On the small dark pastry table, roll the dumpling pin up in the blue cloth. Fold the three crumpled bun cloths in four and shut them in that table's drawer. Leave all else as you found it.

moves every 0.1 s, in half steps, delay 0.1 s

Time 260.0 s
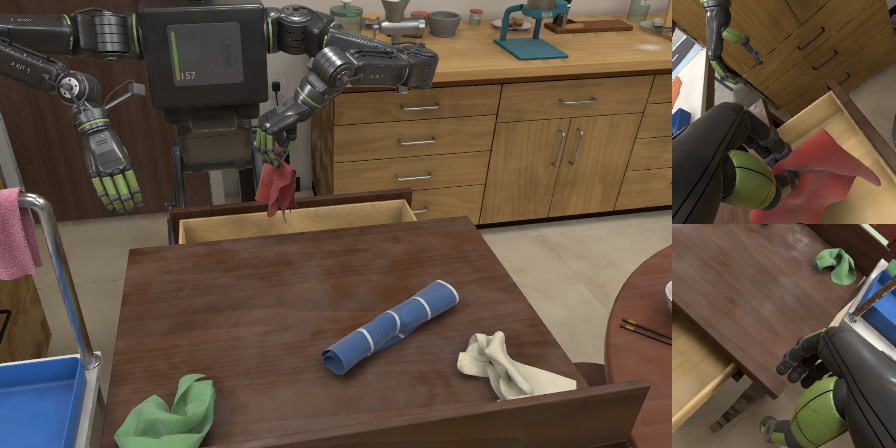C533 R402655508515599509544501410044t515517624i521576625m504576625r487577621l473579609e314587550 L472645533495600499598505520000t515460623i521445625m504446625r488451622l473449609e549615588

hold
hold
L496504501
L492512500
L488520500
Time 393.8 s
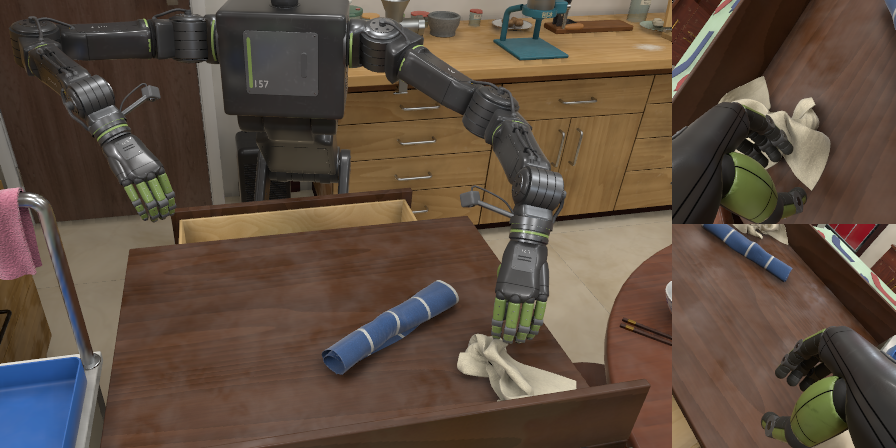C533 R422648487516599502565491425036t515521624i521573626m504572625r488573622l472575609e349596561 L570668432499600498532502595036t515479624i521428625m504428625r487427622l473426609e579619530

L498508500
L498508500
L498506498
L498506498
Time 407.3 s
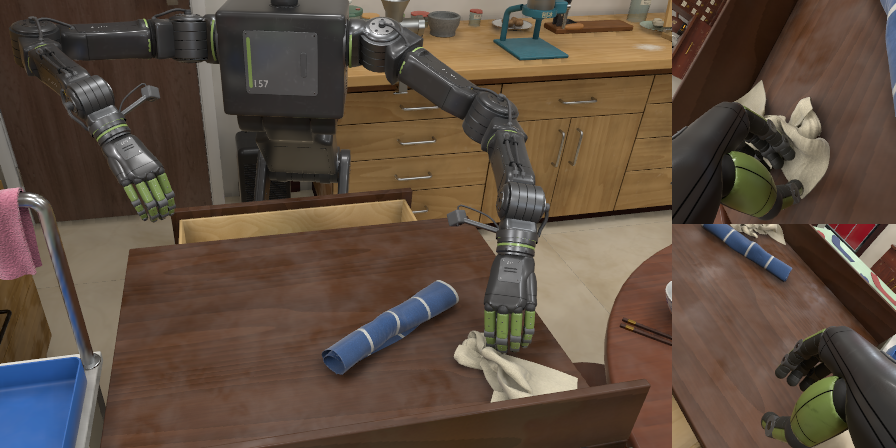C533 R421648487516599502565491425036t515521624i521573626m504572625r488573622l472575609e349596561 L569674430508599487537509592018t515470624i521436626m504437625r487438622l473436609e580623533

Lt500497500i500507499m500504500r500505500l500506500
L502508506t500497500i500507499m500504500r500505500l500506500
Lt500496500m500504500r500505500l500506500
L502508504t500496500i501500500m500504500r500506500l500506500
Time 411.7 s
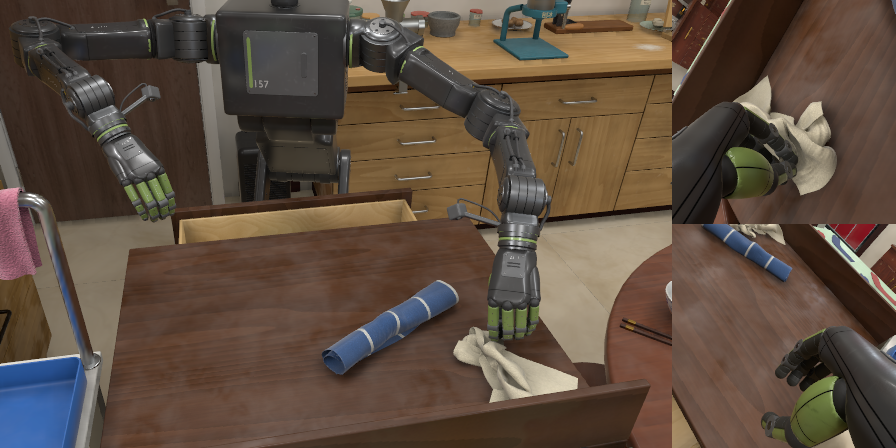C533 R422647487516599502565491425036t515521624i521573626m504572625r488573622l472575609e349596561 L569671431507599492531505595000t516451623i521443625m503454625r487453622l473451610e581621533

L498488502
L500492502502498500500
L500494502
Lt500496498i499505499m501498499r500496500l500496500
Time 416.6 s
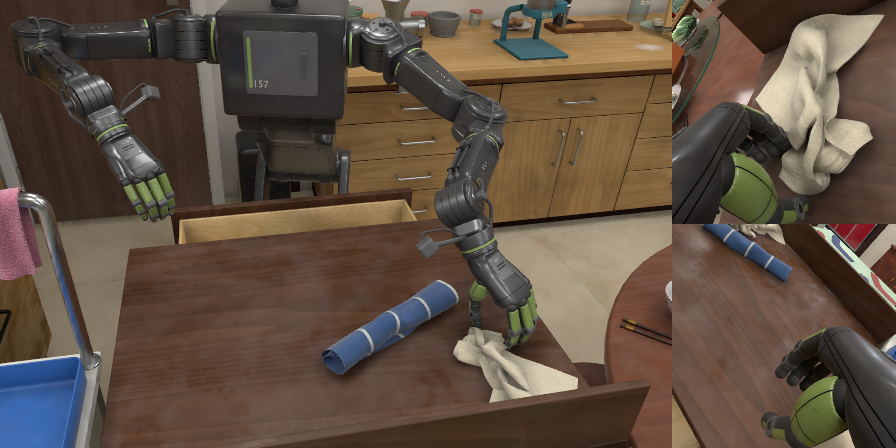C533 R422648487516599502565491425036t515521624i521573626m504572625r488573622l472575609e349596561 L568675435502600499432502573048t515485624i521422626m504422626r487421621l472419609e573622527

hold
hold
Lt501500500
hold
L500500502
L500502502
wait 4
Lt501495500i500506500m500506500r500505500l500504500
Lt500495500
Li500506500m500506500r500505500l500504500
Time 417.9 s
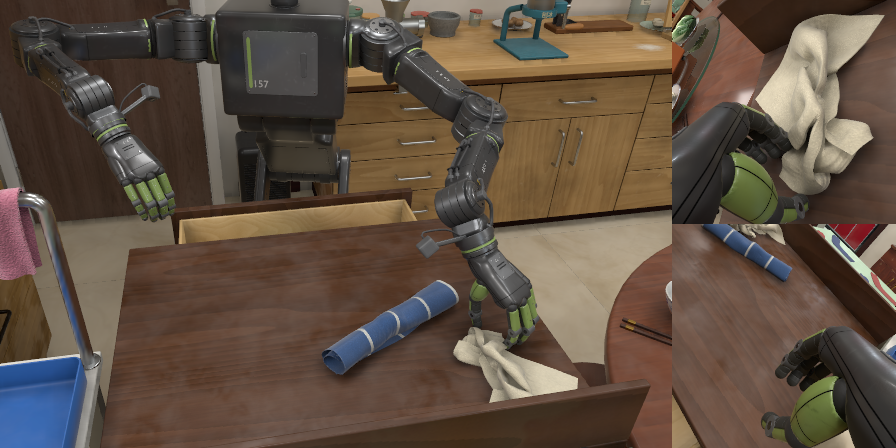C533 R421648487516599502565491425036t515521624i521573626m504572625r488573622l472575609e349596561 L568675435502600500432502573044t515484625i521425626m504425626r487424621l472421609e573622527

Lt500495500i500507500m500506500r500505500l500504500
Lt500494500i500507500m500506500r500505500l500504500
Li500507500m500506500r500505500l500505500
Lt501493500i500507500m500506500r500505500l500505500
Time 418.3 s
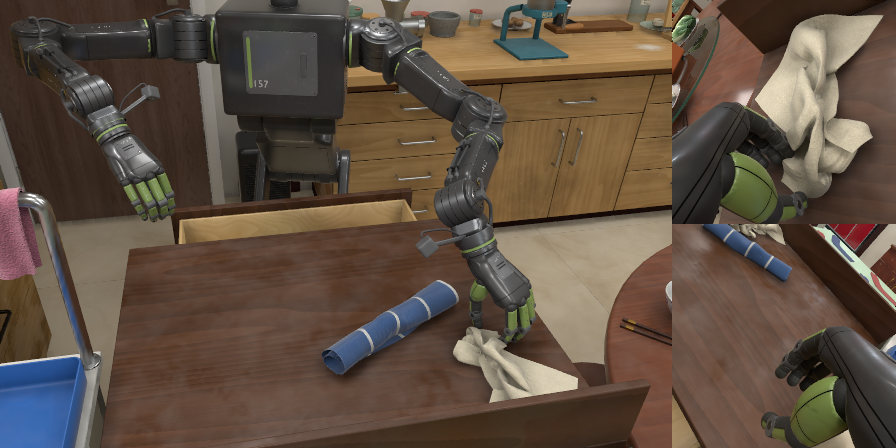C533 R421648487516599502565491425036t515521624i521573626m504572625r488573622l472575609e349596561 L568675435502600500432502573034t514482625i521434626m504433626r487430621l472426609e573622527

L502504502t501493500i500507500m500506500r500505500l500505500
Lt501492499i500507499m500506499r500505500l500505500
L502502502t501491499i500507499m500506499r500505500l500505500
Li500506500m500505500r500505500l500506500
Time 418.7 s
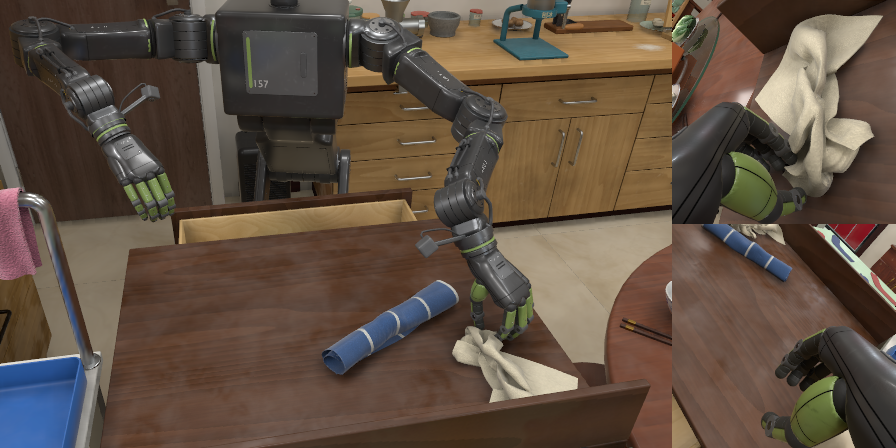C533 R421648487516599502565491425036t515521624i521573626m504572625r488573622l472575609e349596561 L568675435502600500432502573021t515477625i521442626m504440625r487436621l472433609e573622527

Lt500493500i500505500m500504500r500505500l501506500
L502502502t500494500i500506500m500505500r500505500l501506500
Lt500494500i500506499m500505500r500505500l500506500
Lt500492499i500506498m500505500r500505500l500506500
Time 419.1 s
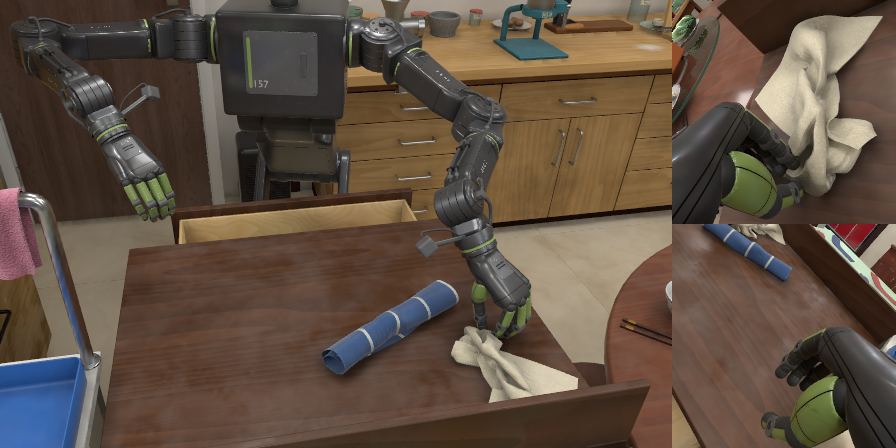C533 R421648487516599502565491425036t515521624i521573626m504572625r488573622l472575609e349596561 L568675435502600499432502573009t515471625i521448626m504446625r487443621l473440609e573622527

Lt500492500m500505500r500505500l500506500
Lt500492500m500505500r500505500l500506500
L502504502t500492499r500505500l500506500
Lt500489499r500505500
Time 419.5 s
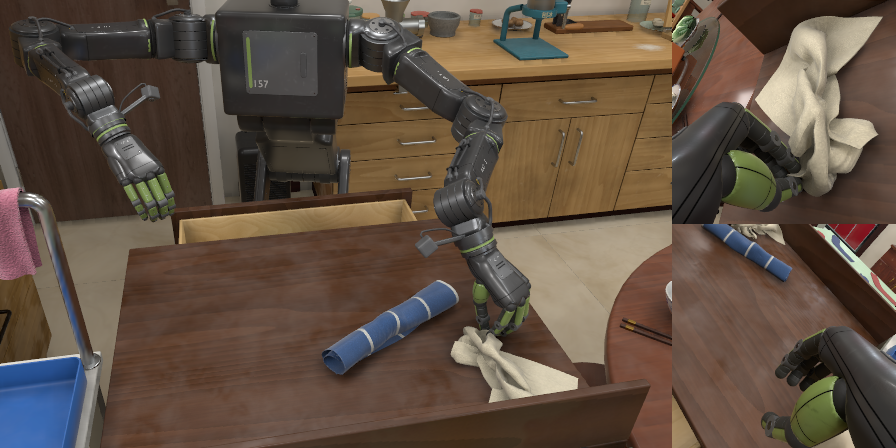C533 R421648487516599502565491425036t515521624i521573626m504572625r488573622l472575609e349596561 L568674435502600499432502573000t515467626i522452625m504452626r487449622l472448610e573622527

Lt500489499i499502500
L502504502t501491498i499499500m500502499
L504504502t501487496i499504499m500504498
Lt502482494i499507498m500505498
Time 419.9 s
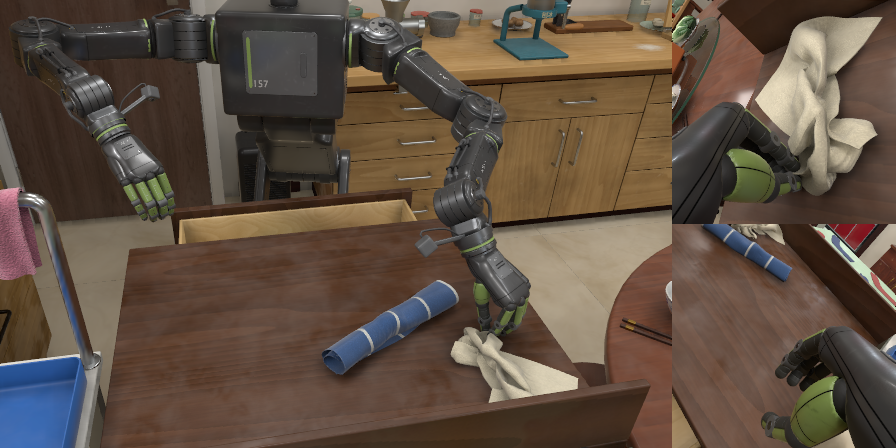C533 R421648487516599502565491425036t515521624i521573626m504572625r488573622l472575609e349596561 L568674435502600499432502573000t514465626i521450625m504452626r487453622l472451610e573622527

L504502502
Lm501504498
L502502502
hold
hold
Lt501484495
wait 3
L502504502
hold
hold
L502502502
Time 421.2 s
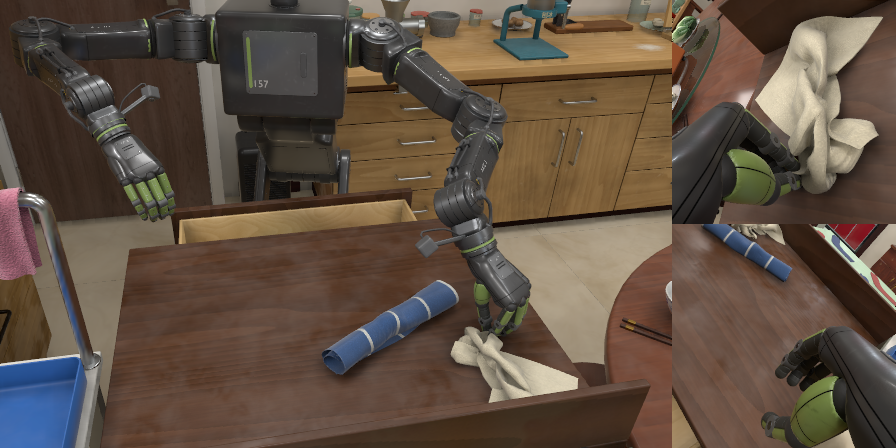C533 R421648487516599502565491425036t515521624i521573626m504572625r488573622l472575609e349596561 L568675435502600499432502573000t515463626i521450625m504452626r487453622l472451610e573622527

hold
hold
hold
hold
L502504502
hold
hold
L502502502
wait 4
L502492502
L502484502498502498500
L504472500496506498500
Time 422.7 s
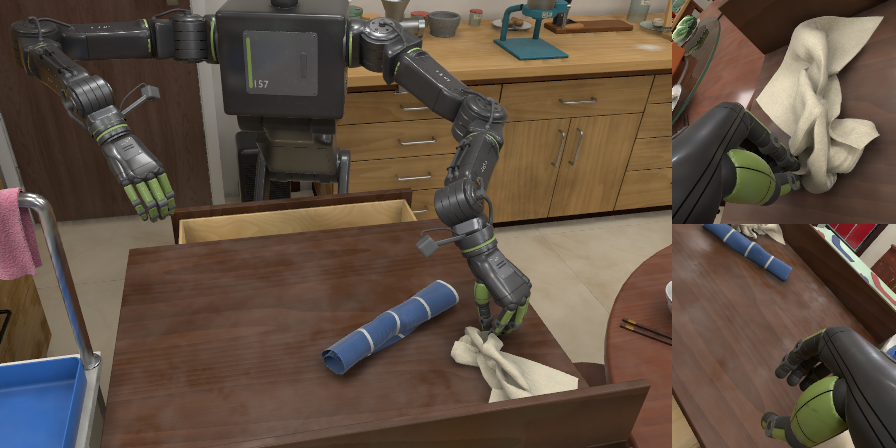C533 R422648487516599502565491425036t515521624i521573626m504572625r488573622l472575609e349596561 L568674435502600499432502573000t515463626i521450625m504452626r487453622l472451610e573622527

L504462500496508498500
L502454500496508498500
L502450498496508498500
L504448498496510498500
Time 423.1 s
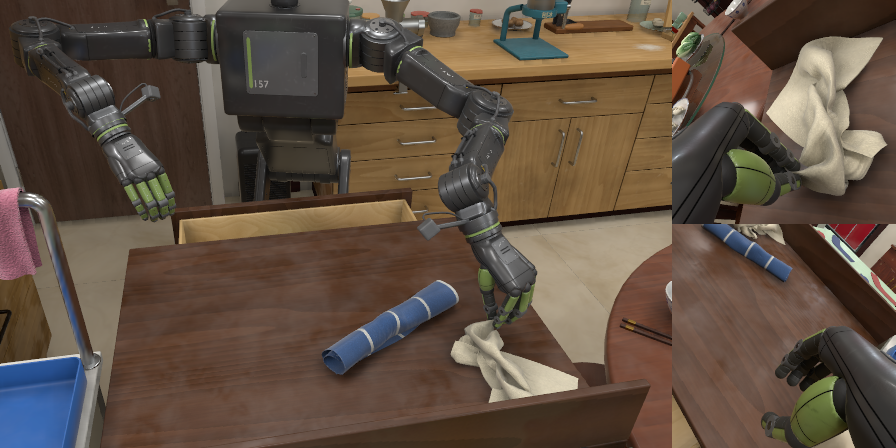C533 R422647487516599502565491425036t515521624i521573626m504572625r488573622l472575609e349596561 L569666434504600496436505576000t515463626i521450625m504452626r487453622l472451610e576620528

L504448498496512498500
L504448498496512498500
L504448498496512498500
L504450498496512496500
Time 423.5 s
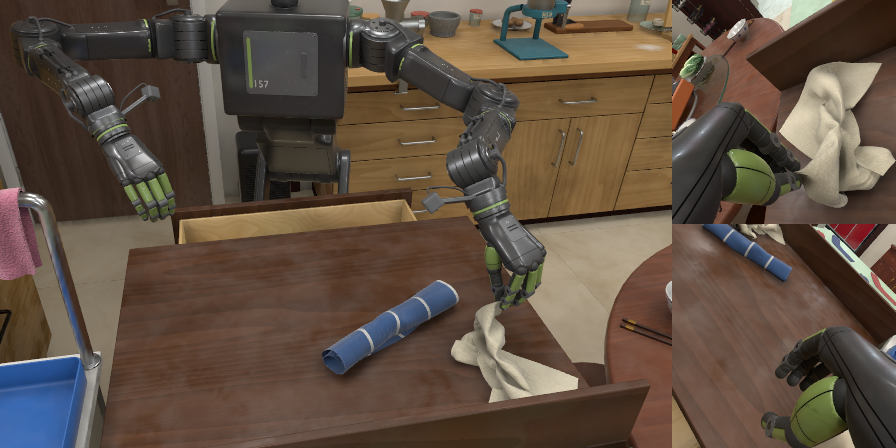C533 R422648487516599502565491425036t515521624i521573626m504572625r488573622l472575609e349596561 L570655433505600493443509582000t515463626i521450625m504452626r487453622l472451610e579617529

L504448498496512496500
L502448498496512498500
L502448500498510498500e506474502
L502448500496510498500
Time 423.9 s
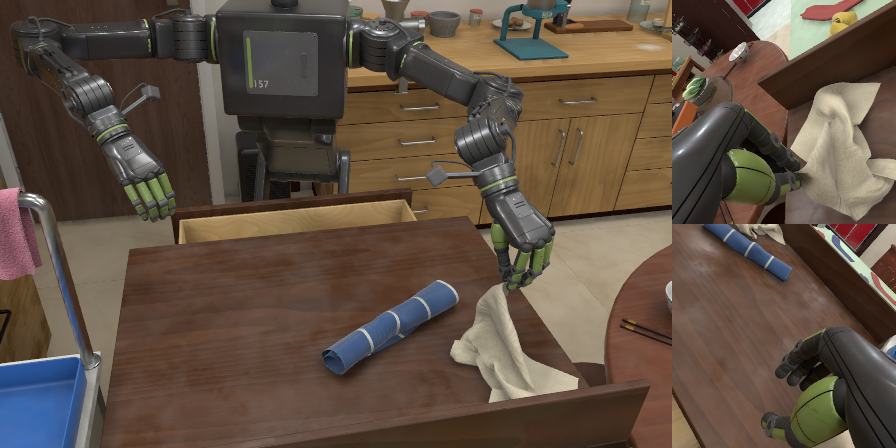C533 R422648487516599502565491425036t515521624i521573626m504572625r488573622l472575609e349596561 L570645432506599490450512586000t515463626i521450625m504452626r487453622l472451610e581613530

L502448500496512496500
L500450502496510496500
L498448504496510498500
L498448504496508498500
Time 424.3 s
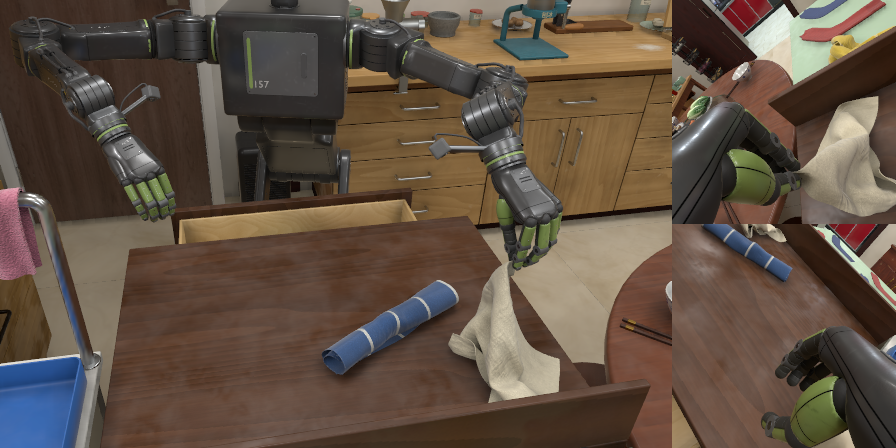C533 R422648487516599502565491425036t515521624i521573626m504572625r488573622l472575609e349596561 L571634432507599486457515589000t515463626i521450625m504452626r487453622l472451610e582609531

L500448504494508498500
L498448504494508498500
L498448506494508498500
L498448506494508498500
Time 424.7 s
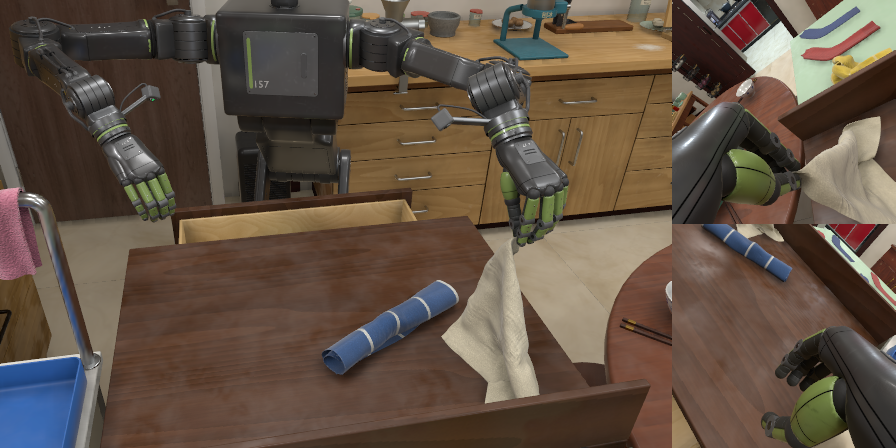C533 R422648487516599502565491425036t515521624i521573626m504572625r488573622l472575609e349596561 L571624432507598482463520591000t515463626i521450625m504452626r487453622l472451610e583606532

L500448506494508498500
L498448506496508496500
L499450508496508496500
L497450508494508498500
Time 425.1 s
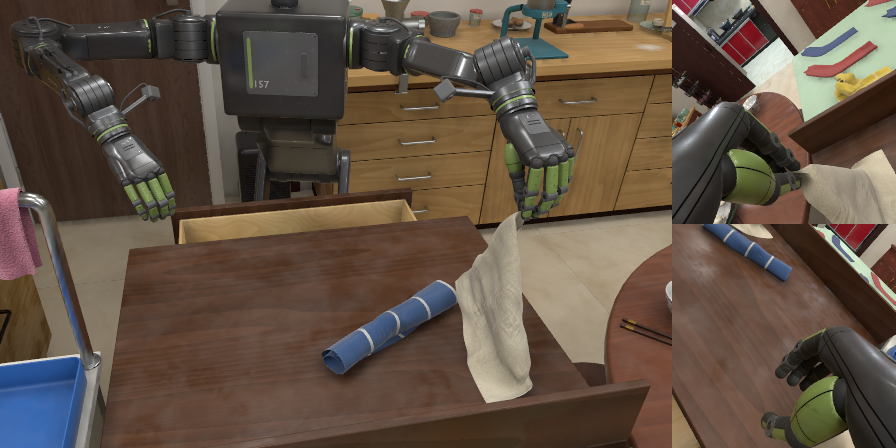C533 R422648487516599502565491425036t515521624i521573626m504572625r488573622l472575609e349596561 L570613433508597478469524592000t515463626i521450625m504452626r487453622l472451610e584603533

L499450508494508500500
L499448508494508500500e505480508
L497450510492506503500
L495450514492506503500
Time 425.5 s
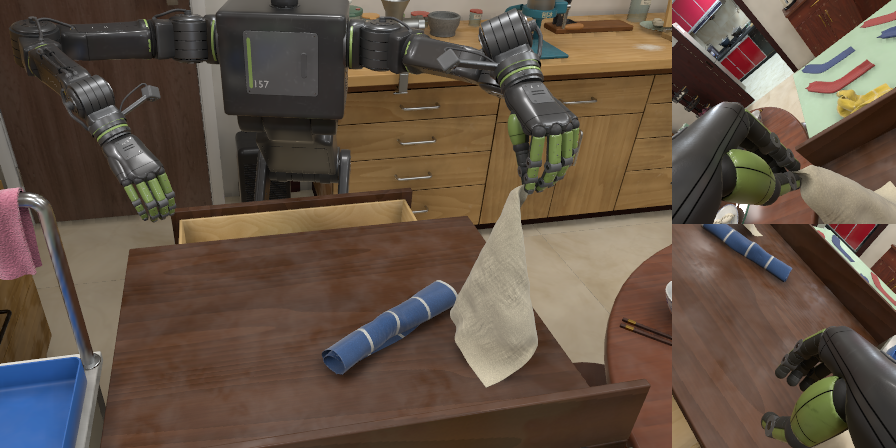C533 R422647487516599502565491425036t515521624i521573626m504572625r488573622l472575609e349596561 L570603434507596473475528593000t515463626i521450625m504452626r487453622l472451610e585599533

L495452516494506502500
L495450516494504502500
L493450517492504503500
L493450519492506503500
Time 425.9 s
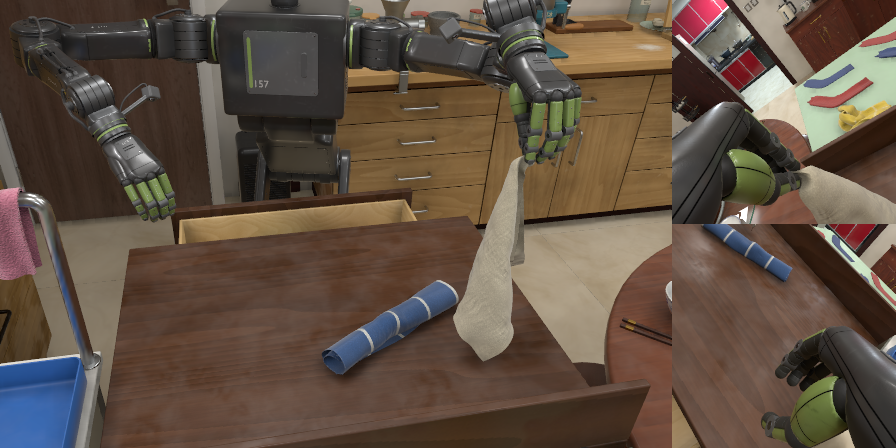C533 R422648487516599502565491425036t515521624i521573626m504572625r488573622l472575609e349596561 L569593437504595468477532592000t515463626i521450625m504452626r487453622l472451610e586596535

L494452521494506502500
L491456519494506502500
L493460517494504502500
L495468514496504502500
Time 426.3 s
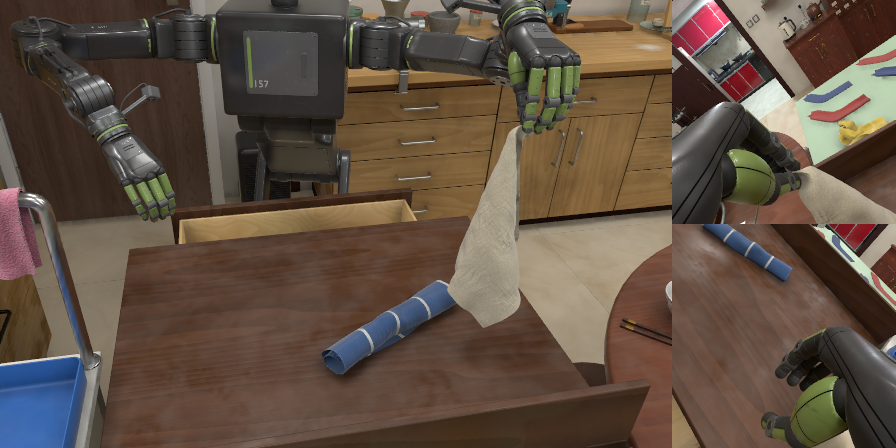C533 R422648487516599502565491425036t515521624i521573626m504572625r488573622l472575609e349596561 L567583440500593463481536591000t515463626i521450625m504452626r487453622l472451610e587594536

L495478512
L497488508498502500500
L498494504
hold
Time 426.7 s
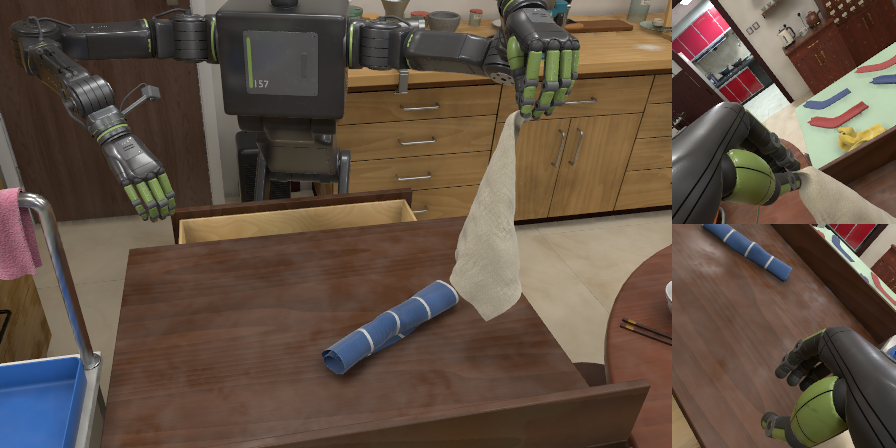C533 R422648487516599502565491425036t515521624i521573626m504572625r488573622l472575609e349596561 L567580442499592462482538591000t515463626i521450625m504452626r487453622l472451610e587593536

hold
hold
hold
hold
